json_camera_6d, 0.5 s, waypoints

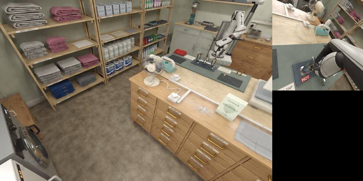R 921 -405 1414, -3 75 66, -100 -2 -2, 8, tips 21 44 177, 22 84 178, 9 64 89, -14 60 80, -31 59 72. Base. Camera 1662, 2 -75 -66
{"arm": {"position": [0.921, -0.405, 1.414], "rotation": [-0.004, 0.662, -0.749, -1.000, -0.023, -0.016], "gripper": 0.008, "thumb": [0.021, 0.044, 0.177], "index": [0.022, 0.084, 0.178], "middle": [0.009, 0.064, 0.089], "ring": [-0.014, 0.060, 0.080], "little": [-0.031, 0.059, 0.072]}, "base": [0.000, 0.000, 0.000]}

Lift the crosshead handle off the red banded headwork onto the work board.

{"arm": {"position": [0.931, -0.365, 1.370], "rotation": [0.004, 0.660, -0.751, -1.000, -0.019, -0.022], "gripper": 0.000, "thumb": [0.022, 0.060, 0.172], "index": [0.024, 0.069, 0.173], "middle": [0.009, 0.064, 0.089], "ring": [-0.015, 0.062, 0.079], "little": [-0.030, 0.059, 0.073]}, "base": [0.000, 0.000, 0.000]}
